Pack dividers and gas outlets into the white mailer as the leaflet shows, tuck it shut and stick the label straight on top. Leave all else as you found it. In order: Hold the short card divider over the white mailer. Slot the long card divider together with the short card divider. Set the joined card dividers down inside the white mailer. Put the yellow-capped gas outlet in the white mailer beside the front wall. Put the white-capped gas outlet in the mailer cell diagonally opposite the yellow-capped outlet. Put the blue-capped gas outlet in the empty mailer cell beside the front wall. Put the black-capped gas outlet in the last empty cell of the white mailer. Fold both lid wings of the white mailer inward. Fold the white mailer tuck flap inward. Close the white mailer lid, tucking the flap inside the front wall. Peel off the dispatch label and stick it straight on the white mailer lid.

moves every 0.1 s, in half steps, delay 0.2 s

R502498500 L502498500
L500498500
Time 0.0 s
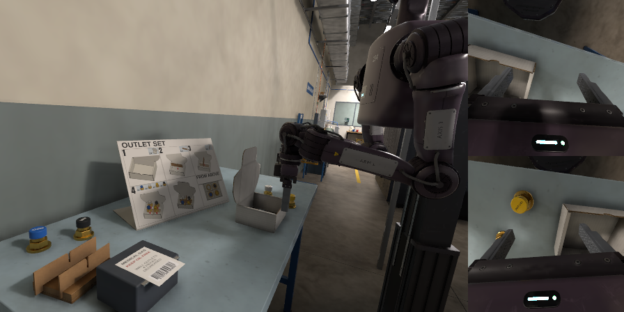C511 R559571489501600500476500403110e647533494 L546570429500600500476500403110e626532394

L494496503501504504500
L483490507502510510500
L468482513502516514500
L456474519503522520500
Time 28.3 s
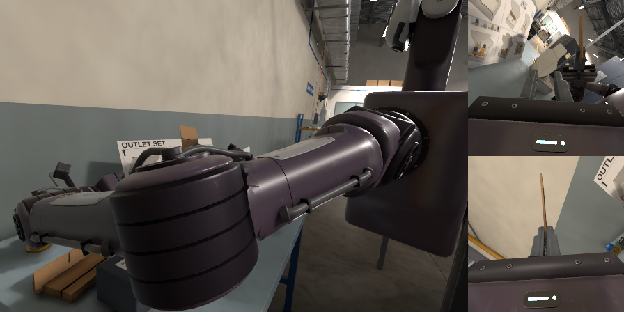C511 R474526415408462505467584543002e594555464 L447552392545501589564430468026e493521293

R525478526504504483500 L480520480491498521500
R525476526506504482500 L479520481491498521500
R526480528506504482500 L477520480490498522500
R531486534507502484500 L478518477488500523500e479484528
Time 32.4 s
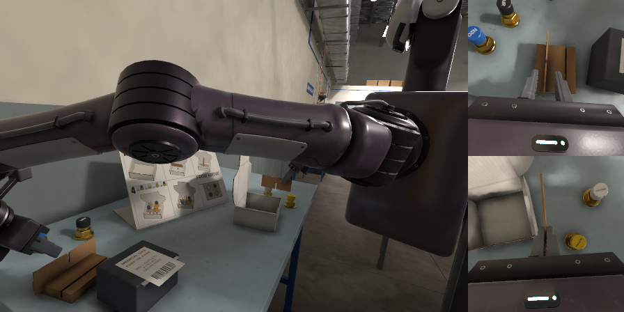C511 R556570487455587522542499591002e659506487 L412580362518575564596500473026e480505317

L505544503500498500474
L504546502
L502534499
L503516500501500502500
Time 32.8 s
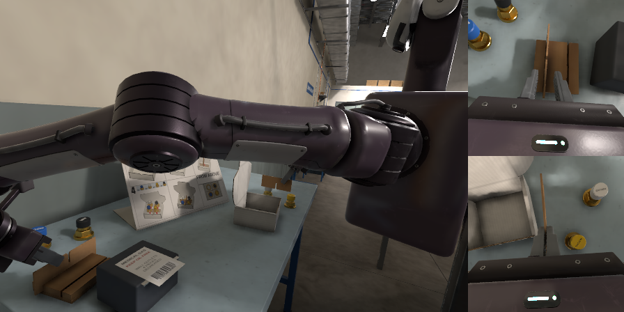C511 R556570487455587522542500591002e659506487 L412587363518575564596500474026e480509318

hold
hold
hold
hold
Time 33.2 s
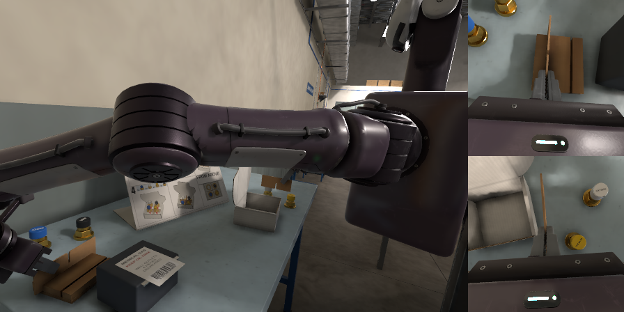C511 R556570487455587522542500591002e659506487 L412590363517574565596500474002e480510318

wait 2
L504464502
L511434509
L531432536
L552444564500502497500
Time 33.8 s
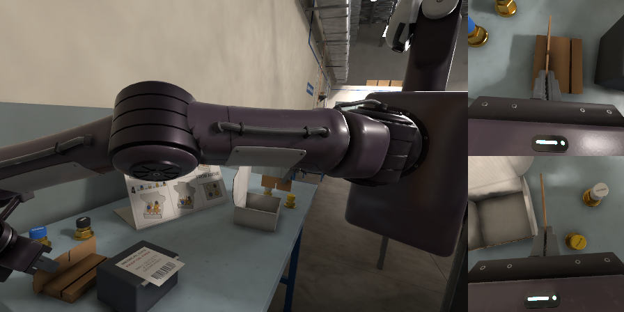C511 R555570487455587522542499591002e659506487 L412585363517574565597500474002e480506316

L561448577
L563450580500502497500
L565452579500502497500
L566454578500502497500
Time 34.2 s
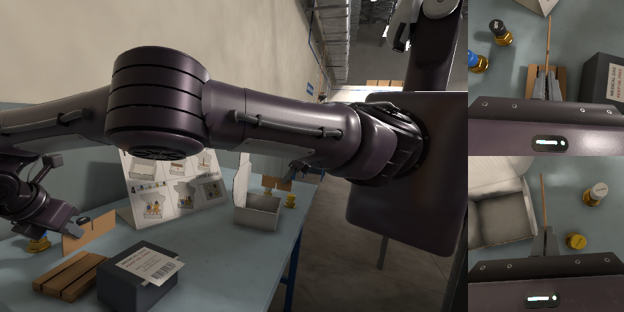C511 R556570487455587522542500591002e659506487 L423573377519574565596499473002e484502308

L569456578500502497500
L571456576500504497500
L575462573500504497500
L581470570500506497500
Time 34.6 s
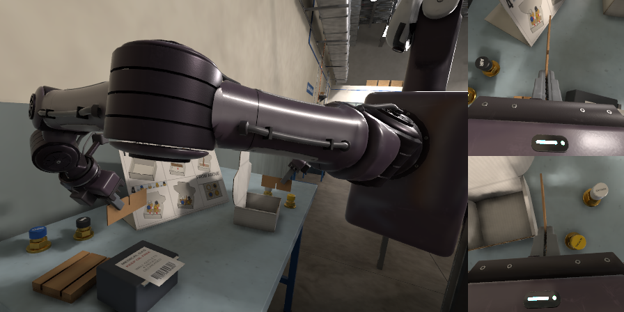C511 R556570487455587522542499591002e659506487 L437563395521574564596497472002e485502305

L590480560500506497500
L598488547500508497500
L607490532502508496500
L611490519500506497500
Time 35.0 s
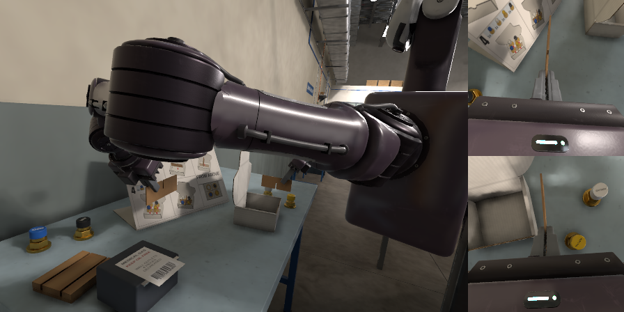C511 R556570487455587522542500591002e659506487 L456558409525574562594495467002e485502304

L611488507502504499500
L612486502502504499500
L610484503502504499500
R502492499 L607484508500504500500
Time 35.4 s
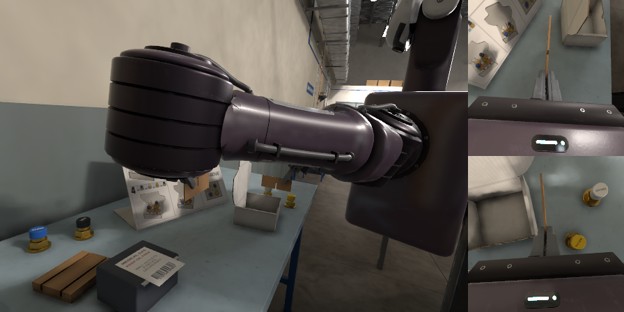C511 R556570487455587522542500591002e659506487 L480556413529573562593494464002e489505298

R502458496502502499500 L605490524500504500500e493484514
R502424490505504496500 L600494543500504500500
R506416474505504496500e473458505 L586498563501504502500
R506424455505502496500e470438499 L569506578501504502500
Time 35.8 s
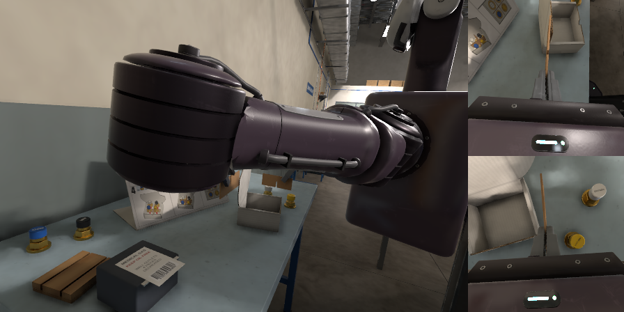C511 R556563486455587523543498590002e657503488 L503553418530573561592494461002e487502301

R492438438e454422495 L558516587501504502500
R476454426500502497500e438412492 L553526589503502503500
R461478423e425412486 L547540586503502503500
R449500428498500501500e424420478 L546552582501502504500
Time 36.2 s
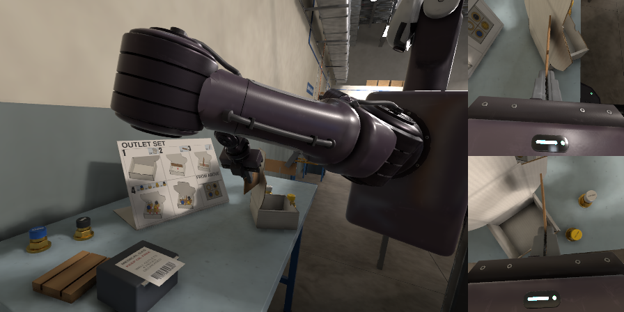C511 R555548476458587526545495589002e648487487 L519556435531574560591495459002e480495324

R440530446494496505500e432454485 L544564576502504506500
R440550464490494506500e442498503 L540568566
R456536470489488509500e472518511 L535540547503506503500
L518508524
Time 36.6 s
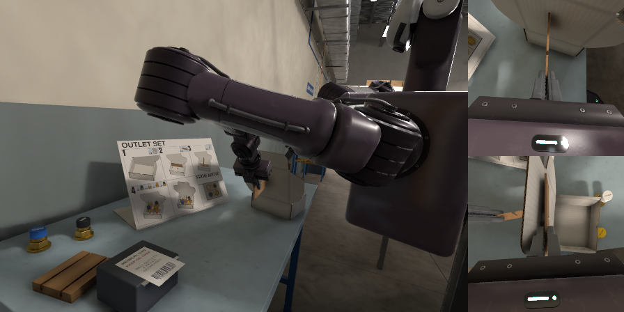C511 R544551464459587527548495587011e631475484 L527569452528575560591498459003e478497346

hold
R503496495497496503500
R499498496 L499498496
R499500498
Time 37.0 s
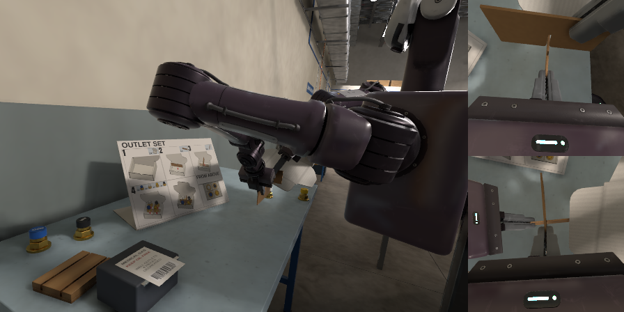C511 R540554462455586522544500590002e632477485 L531572457529574560590500456002e479498350

hold
hold
L500498497
R502498496 L499498496
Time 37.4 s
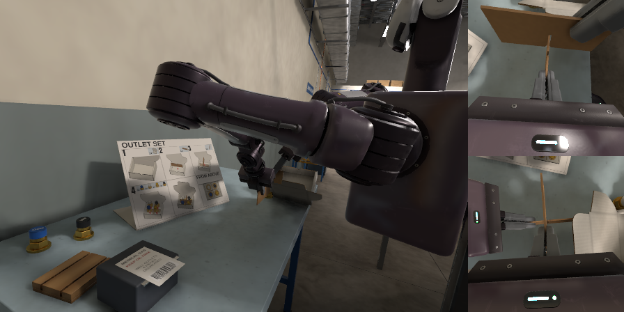C511 R540554462455587521543501590002e632477485 L530572457529574560590500457002e479498350

hold
hold
hold
hold
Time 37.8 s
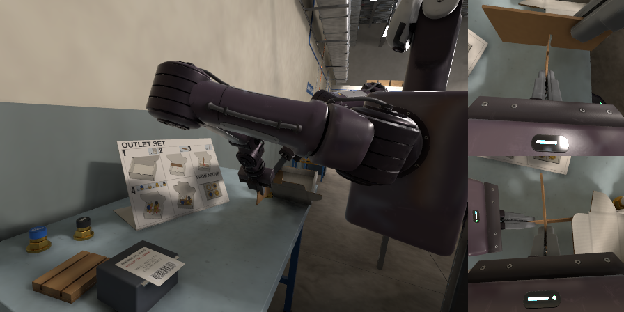C511 R540554461455587521543501590002e632477485 L530572456529574560590500456002e478498349

R500508497
R500518497
R502520499
R503518497
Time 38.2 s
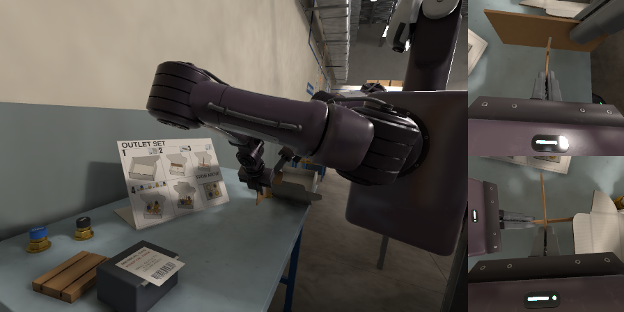C511 R540556461455587521544501590002e631478485 L530572456529574560590500457002e478498349

R503514497
R500510497
R500510497
R502512499
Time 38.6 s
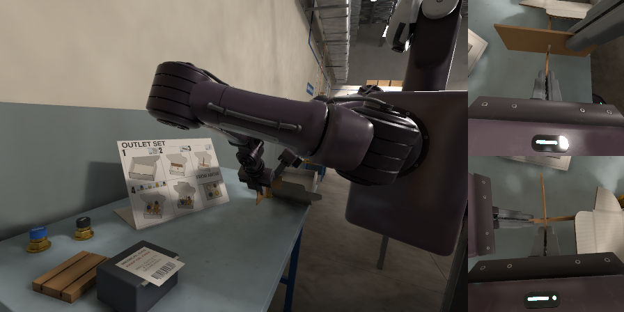C511 R540560461455587521543501590002e630480486 L530572456529574560590500457002e478498349

R502516499
R503520497
R502524499
R502526499502500499500
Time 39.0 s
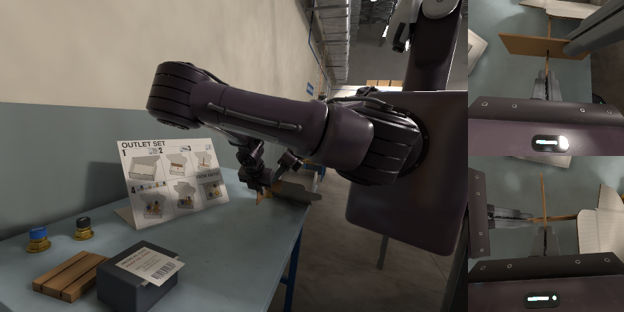C511 R540564461455587521543501590002e629481487 L530572456529574560590500457002e478498349

R502526499
R503526497
R502522499
R502512499
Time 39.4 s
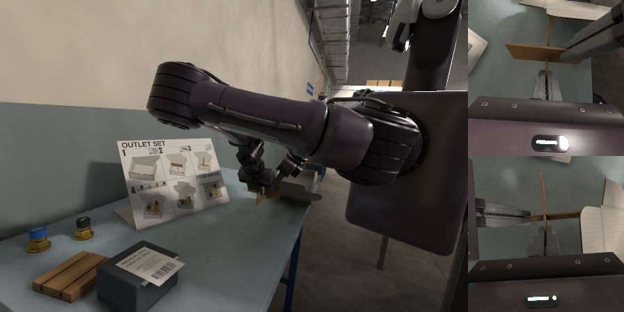C511 R540570461455587521543500590002e626484488 L530572456529574560590500457002e478498349

hold
hold
hold
R502500499500500500516
hold
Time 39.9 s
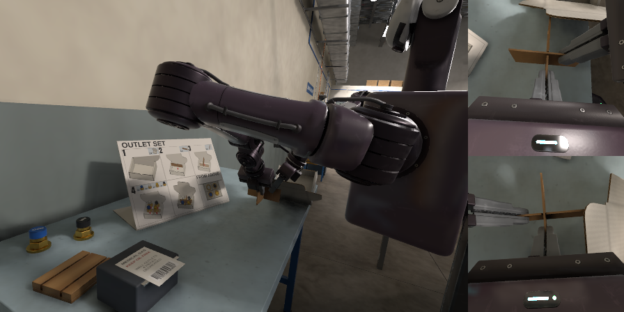C511 R540572461455587522543500590002e626485488 L530572456529574560590500457002e478498349

hold
R502498499
hold
hold
R502482499e505488496
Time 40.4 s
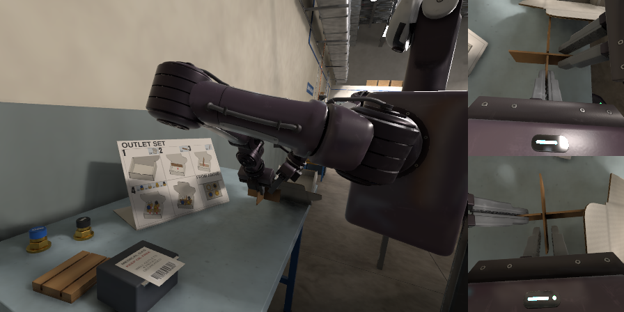C511 R540572461455587522543500590018e626485488 L530572456529574560590500456002e478498349

R502456499498500501500e513478491
R502438499e521474490 L502498499
R502432499
R504442507502494496512
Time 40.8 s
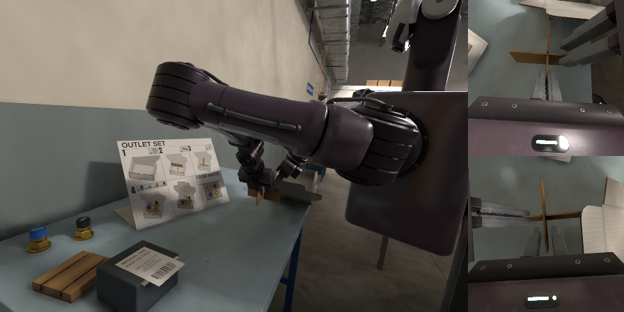C511 R540566461455587521544501590018e629481486 L530572456529574560590500456002e478498349

R508458525508486488500
R512476545514476480500
R515490561519466473500
R519500568522462471500
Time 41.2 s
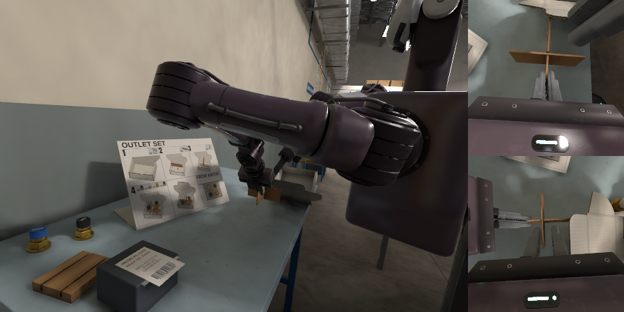C511 R541554465458588521536495593029e633477485 L530572456529574560590500457002e478498349

R519500568522460471500
R519500568522460468500e484482490
R520504567522462468500e478480490
R519508565521460469500
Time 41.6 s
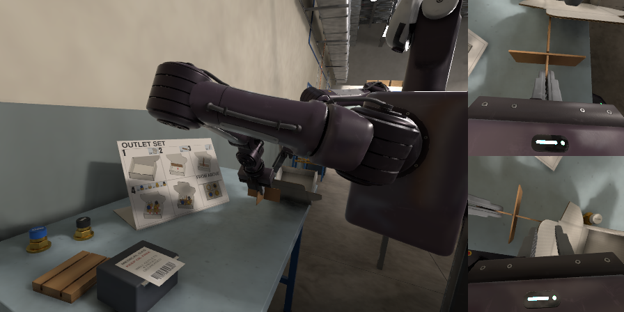C511 R545554481473593525504475597030e632475483 L530572456529574560590500457002e478498349

R518514564517460467500
R519518562510460465500
R519524560506460464500
R521528558506460464500
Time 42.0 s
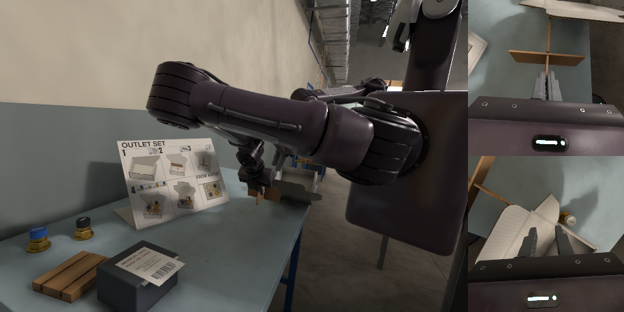C511 R549557496488594532467466588030e627473482 L530572456529574560590500457002e478498349

R518528558507458465500
R518528558506458464500
R520528557507460462500
R518528558507460465500e444506487
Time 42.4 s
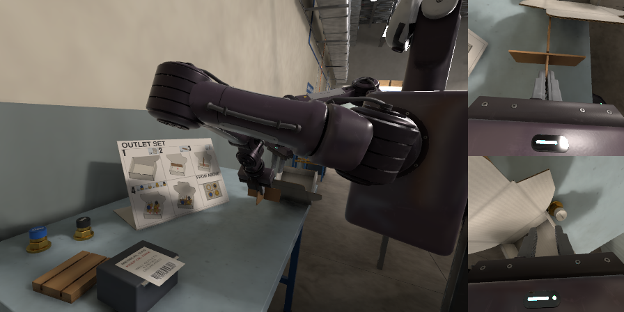C511 R553563510504594534433477571030e618474482 L530572456529574560590500457002e478498349

R519526560506460464500
R515518545505468472500
R508508519
R504500502502498499500
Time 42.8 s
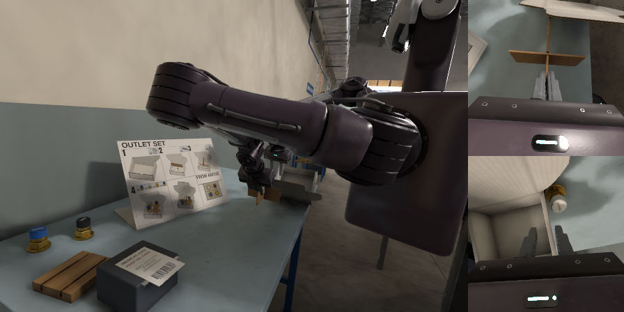C511 R557570523519589541412497547030e608475479 L530572456529574560590500456002e478498349

hold
hold
hold
R504516507
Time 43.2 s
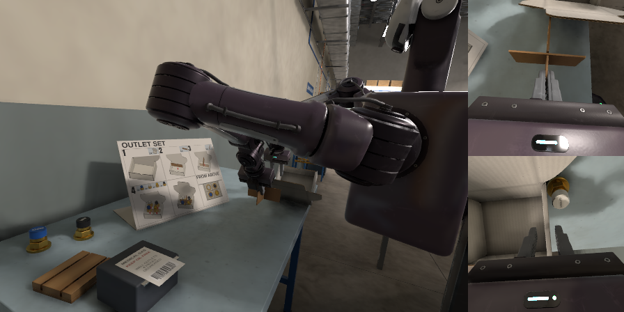C511 R557570524519588543410499544030e608475479 L530572456529574560590500456002e478498349

R509534516502498499500
R511542519
R508538519
R509532516
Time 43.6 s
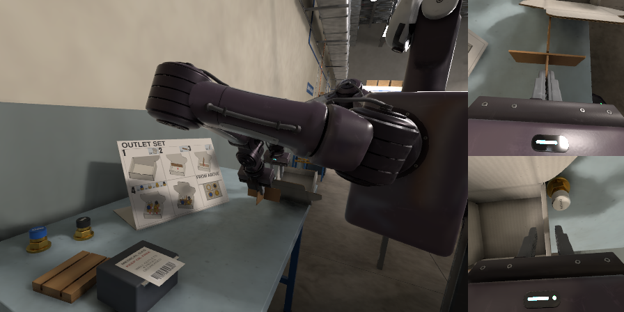C511 R558576527520588543410499543030e607479481 L530572456529574560590500457002e478498349

R506522510e496526511
R505510503
hold
hold
